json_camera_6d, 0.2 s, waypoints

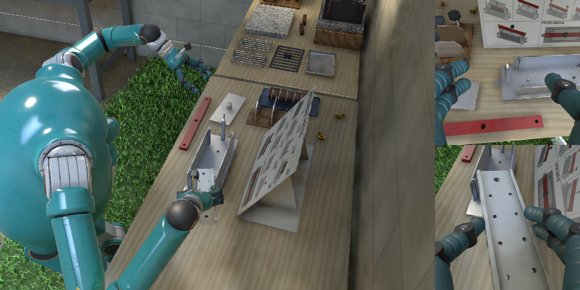R -38 131 1179, 17 -12 98, 98 0 -18, 47, tips 0 -33 145, 12 26 146, -12 36 147. L -58 -219 1471, 72 66 21, -37 63 -69, 85, tips 0 51 145, 12 -50 147, -12 -50 147. Base. Camera 1066, 3 -74 -67
{"right": {"position": [-0.038, 0.131, 1.179], "rotation": [-0.021, -0.993, -0.114, 0.984, -0.001, -0.176], "gripper": 0.047, "thumb": [0.000, -0.033, 0.145], "index": [0.012, 0.026, 0.146], "middle": [-0.012, 0.036, 0.147]}, "left": {"position": [-0.058, -0.219, 1.471], "rotation": [0.586, -0.418, -0.694, -0.367, 0.626, -0.688], "gripper": 0.085, "thumb": [0.000, 0.051, 0.145], "index": [0.012, -0.050, 0.147], "middle": [-0.012, -0.050, 0.147]}, "base": [0.000, 0.000, 0.000]}

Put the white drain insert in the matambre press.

{"right": {"position": [-0.040, 0.131, 1.178], "rotation": [-0.022, -0.993, -0.114, 0.984, -0.002, -0.177], "gripper": 0.032, "thumb": [0.000, -0.027, 0.144], "index": [0.012, 0.026, 0.146], "middle": [-0.012, 0.025, 0.146]}, "left": {"position": [-0.060, -0.220, 1.470], "rotation": [0.584, -0.419, -0.695, -0.367, 0.627, -0.687], "gripper": 0.085, "thumb": [0.000, 0.052, 0.145], "index": [0.012, -0.051, 0.147], "middle": [-0.012, -0.051, 0.147]}, "base": [-0.021, 0.002, -0.109]}
